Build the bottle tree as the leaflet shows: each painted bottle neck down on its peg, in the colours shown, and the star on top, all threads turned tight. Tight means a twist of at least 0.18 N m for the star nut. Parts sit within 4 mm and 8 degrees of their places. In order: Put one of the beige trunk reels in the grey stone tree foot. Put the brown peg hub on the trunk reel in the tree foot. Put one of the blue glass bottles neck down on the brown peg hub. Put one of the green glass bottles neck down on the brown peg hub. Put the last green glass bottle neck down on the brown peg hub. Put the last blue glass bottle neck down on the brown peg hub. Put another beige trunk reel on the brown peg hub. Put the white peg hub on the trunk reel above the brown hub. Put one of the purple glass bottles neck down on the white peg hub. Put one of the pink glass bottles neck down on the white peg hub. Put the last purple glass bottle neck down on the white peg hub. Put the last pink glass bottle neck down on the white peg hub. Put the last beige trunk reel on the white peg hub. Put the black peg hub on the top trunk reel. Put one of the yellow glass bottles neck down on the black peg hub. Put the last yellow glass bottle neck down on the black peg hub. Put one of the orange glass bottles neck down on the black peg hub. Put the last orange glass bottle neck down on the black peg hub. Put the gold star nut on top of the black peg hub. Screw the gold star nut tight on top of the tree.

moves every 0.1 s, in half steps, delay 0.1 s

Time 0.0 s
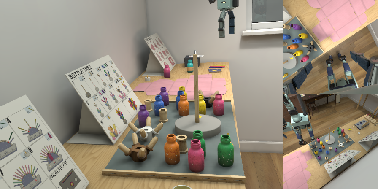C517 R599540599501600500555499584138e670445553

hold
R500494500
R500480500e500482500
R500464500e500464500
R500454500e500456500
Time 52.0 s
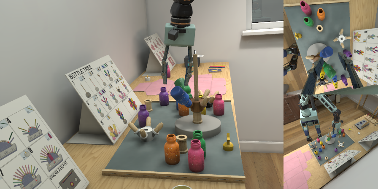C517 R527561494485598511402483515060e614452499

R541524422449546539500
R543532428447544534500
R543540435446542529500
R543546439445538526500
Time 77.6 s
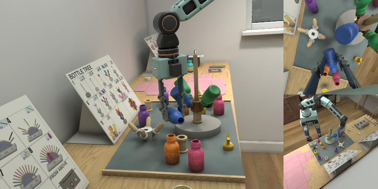C517 R516583473502600500595498532042e596476489

R429510604501542503500
R464514616502542501500
R504520623502540501500
R534528620503536499500
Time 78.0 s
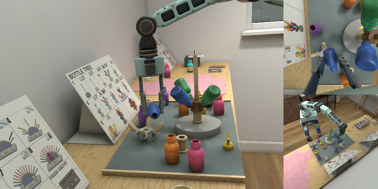C517 R504586496501600500600499501042e588492497

R541540615503534499500
R534550608503530499500
R517564596502524501500
R502568575502520501500
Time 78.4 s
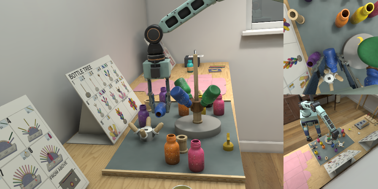C517 R512595521502600501597498477042e590487508

R496558546502512501500
R497538517502504501500
R500518504
R500506500
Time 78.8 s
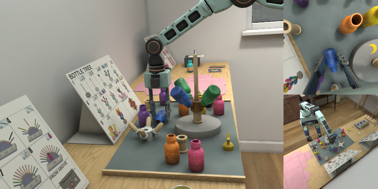C517 R512606530502600501595499469042e587495513

hold
hold
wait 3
R500506500500500500511
R500504500
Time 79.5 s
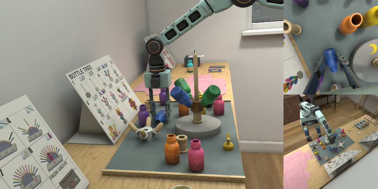C517 R512606530501600501595499469042e587495513

R500504500494500503500
R500498500484500507500
R502498504469500509500
R501500503454500515500
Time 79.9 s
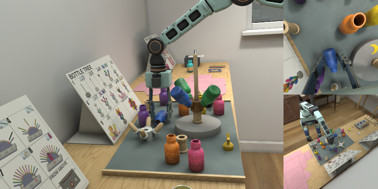C517 R512606529498600493595500469053e588494517

R501502505443500518500
R501502505439500520500
R500502504442500519500
R501500503448500518500
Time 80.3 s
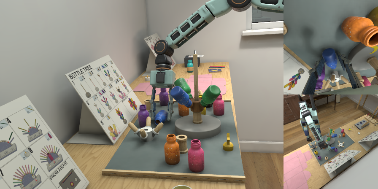C517 R513607530486588454595499469053e594499539

R500500500460500513500
R501502503474500508479
R500502500488500505500
hold
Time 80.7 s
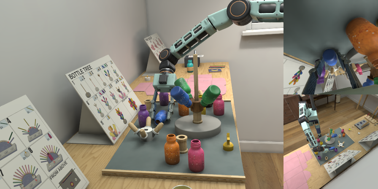C517 R513607531479572434595499470049e598512551

hold
hold
R500488500
R503468502501502498500
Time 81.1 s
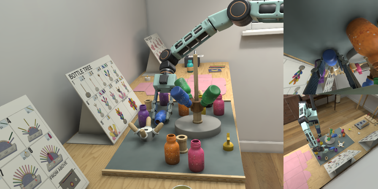C517 R513607530479572433595500470043e599513552

R515438506509504493500
R531420514517508487500
R553414524529514478500
R573422529536518470500
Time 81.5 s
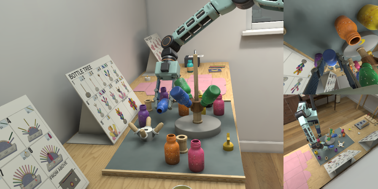C517 R517593533480579442593497464043e601497551

R586432528540522468500
R598442523541526466500e537378417
R603446510541530466500e541392408
R605448495540532468500
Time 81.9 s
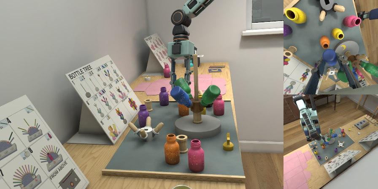C517 R537579538492595470583490445043e610466537

R599446470537532473500
R592438450532530477500
R582436439527526481500
R568444436524524484500
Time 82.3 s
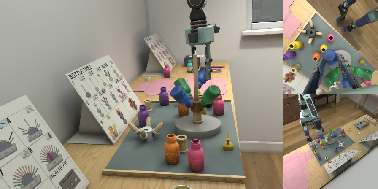C517 R558566531504600496566494425043e621447515

R546468439519520488500
R524492447515514490500
R504512463509508493500
R490524478502504497500
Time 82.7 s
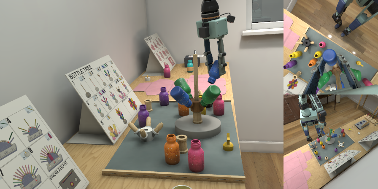C517 R567561519512599508555500417043e629440502

R489518491
hold
R498498499
hold
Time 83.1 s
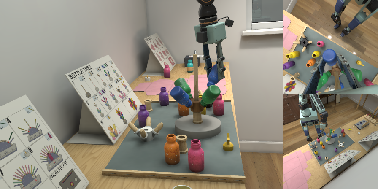C517 R565564517513599508554500416043e626442501

hold
hold
hold
R495508497
R491516492499502502500
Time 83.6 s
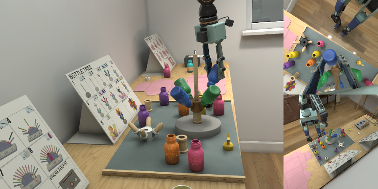C517 R565564517513599508554500416043e626442501

R487520490
R486522492
R483526490
R480530486
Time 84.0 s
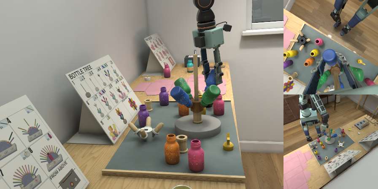C517 R562568515512599507553500415043e622445500

R482526487
R488520493
R493508496
R498502499
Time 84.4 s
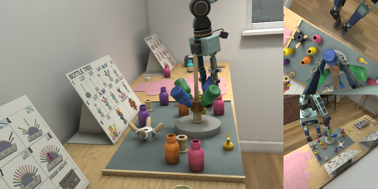C517 R559573513512599507553500415043e617448499

hold
hold
R498500499500500500517
R498498499
hold
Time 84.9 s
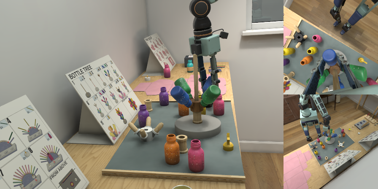C517 R558573513512599507553500415045e617448499

hold
hold
hold
hold
R498486499
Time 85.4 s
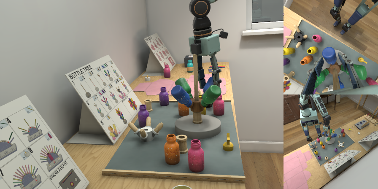C517 R558573513512599507553500415060e617448499

R491472495502498501500
R471456485503490502500
R447446471505480503500
R425450454508470502500
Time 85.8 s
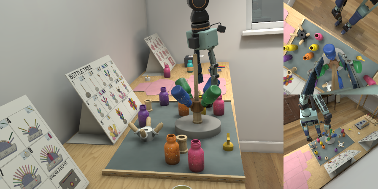C517 R554566511510599509558502418060e619447498

R418462438512462503500
R422476419517456503500
R436486404520456502497
R451506399520456498500e467546441
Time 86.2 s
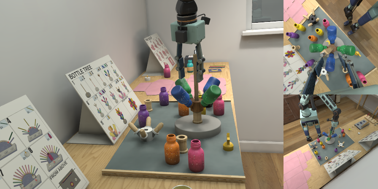C517 R537558496505598521579510439060e614452490

R461528398520456493497
R468550405521456492500
R474564406521458489500
R479572413520462486500
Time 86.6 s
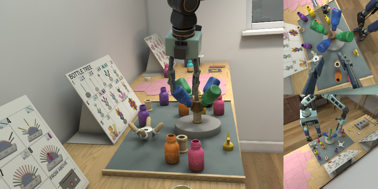C517 R529565474501593537595511470056e606465476

R480576423519466483500
R482582440515474483500
R484580465510482487500
R491558492506492494500
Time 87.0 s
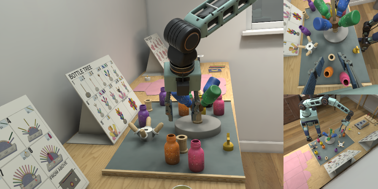C517 R524582459503587549600501492056e598490462

R497538505
R499518506
hold
R500500500
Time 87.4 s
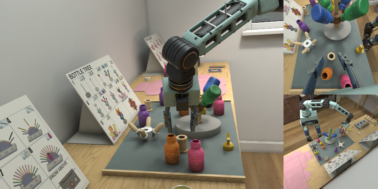C517 R524589460503586551600499495056e596500460

hold
hold
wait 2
R500512504
R501526510
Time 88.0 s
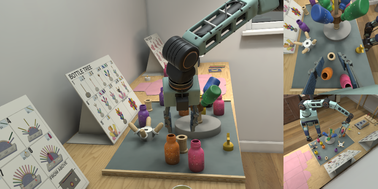C517 R523589460503586550600500495056e596499460

R501542517
R500550519
R501544514
R500528507500498500471
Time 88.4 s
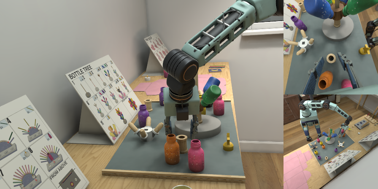C517 R524598463503586551600499495056e595502461

R500514504
R501506503
hold
hold
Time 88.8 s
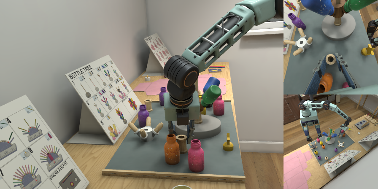C517 R524601464503586551600499495034e594504461

hold
R500486500500500500492
R501466503
R507434511500502500500
